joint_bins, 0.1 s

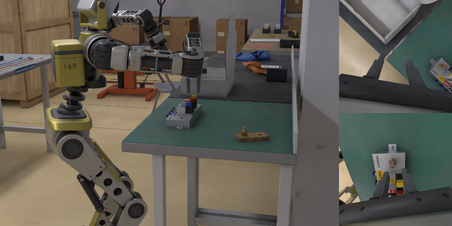R joints 82 24 -77 96 -96 101 3, 439 -63 899, 0 0 -100, 93 -37 0, 29. L joints 116 60 -96 132 -98 84 73, 409 200 1005, 50 0 -87, 0 -100 0, 49. Torso joints 336. Base. Camera -251 -1860 1340, 30 92 -27, 95 -31 -1

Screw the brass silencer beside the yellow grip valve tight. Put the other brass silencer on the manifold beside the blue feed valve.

137 141 124 133 137 125 118 92 127 118 128 125 129 128 131 69 125 128 128 128
